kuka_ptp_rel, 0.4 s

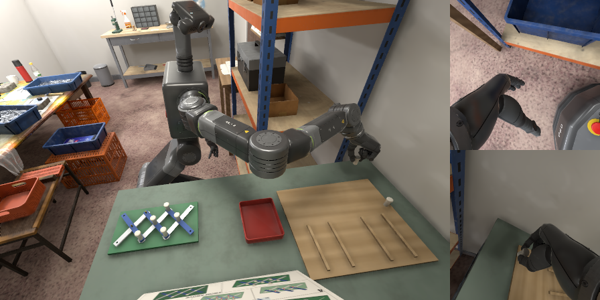R joints 102 62 -97 89 65 -61 48, 595 -401 937, 3 -1 -100, 97 -24 3, 3, tips 15 34 124, 16 58 125, 6 44 68, -10 41 61, -22 40 55. L joints -2 42 -61 48 56 -7 65, 103 400 347, -26 -48 -84, -57 -62 54, 96, tips 15 12 123, 21 -106 124, 4 -106 125, -13 -107 122, -28 -104 102. Torso joints 239. Base. Camera 56 -863 1472, 9 76 -65, 98 -17 -6

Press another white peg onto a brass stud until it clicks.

R: PTP_REL {A1 0.13, A2 0.23, A3 0.03, A4 0.48, A5 -0.14, A6 -0.17, A7 0.22}
R: GRIP(0.4)
L: PTP_REL {A1 -0.02, A2 0.01, A3 -0.16, A4 -0.08, A5 0.15, A6 0.25, A7 -0.04}
SET_base({forward -36.4, left 17.8, turn_left -4.80})
